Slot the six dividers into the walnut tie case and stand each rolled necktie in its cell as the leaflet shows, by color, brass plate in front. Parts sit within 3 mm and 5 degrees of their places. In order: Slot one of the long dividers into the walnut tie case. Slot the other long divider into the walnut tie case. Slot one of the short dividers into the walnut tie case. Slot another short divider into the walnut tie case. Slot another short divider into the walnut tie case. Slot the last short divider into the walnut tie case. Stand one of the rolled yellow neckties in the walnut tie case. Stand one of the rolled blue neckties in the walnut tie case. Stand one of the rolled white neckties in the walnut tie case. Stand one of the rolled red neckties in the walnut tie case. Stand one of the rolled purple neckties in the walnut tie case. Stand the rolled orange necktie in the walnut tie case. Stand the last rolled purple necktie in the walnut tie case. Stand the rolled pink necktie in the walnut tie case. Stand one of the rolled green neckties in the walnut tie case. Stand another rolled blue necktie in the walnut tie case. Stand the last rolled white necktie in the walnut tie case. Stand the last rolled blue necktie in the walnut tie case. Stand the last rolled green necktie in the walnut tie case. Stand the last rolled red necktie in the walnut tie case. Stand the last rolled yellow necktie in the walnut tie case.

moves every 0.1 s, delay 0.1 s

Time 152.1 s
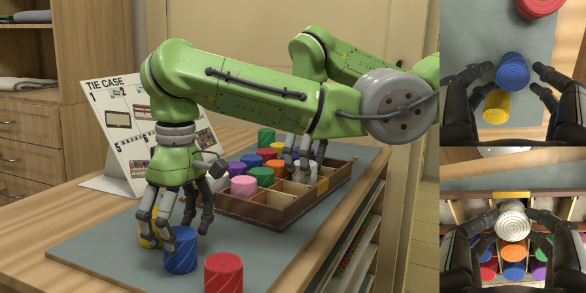C516 R552575473500600500441500419034t519475645i518525646m482525646r482474646e626533479 L489579402500600500441500419057t519536647i518463646m482464647r482537646e566526398

Rt499519493i501472488m501471488r501530488
R501500500i501472489m502471489r501530488
Ri502472489m502471489r502530488
Ri502472489m502471489r502530488
Rt499522492i501468486m502467486r502534486
Rt500511497i501483495m501483495r501518495 Lt500495500i500505500m500505500r500495500
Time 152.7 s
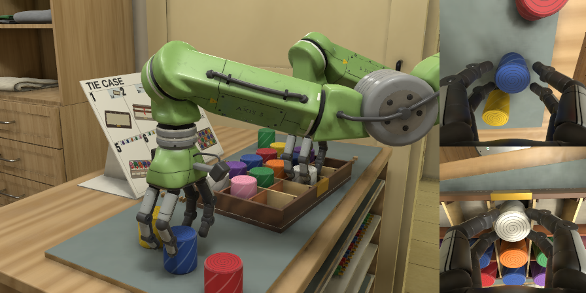C516 R552577474500600500441500419033t519475645i518525646m482525646r482474646e626535479 L489579402500600500441500419057t519536647i518463646m482464647r482537646e566527398

Rt500499500i500500501m500500501r500501500 L501500500
Ri500501500m500501500r500499500 Lt500495500i500505500m500505500r500495500
Rt500499500i500501500m500501500r500499500 L501501500t500495500i500505500m500506500r500495500
Rt500499500i500501500m500502500r500499500 Lt500495500i500505500m500506500r500495500
Rt500498500i500502500m500502500r500498500 L501500501t500495500i500505500m500506500r500495500
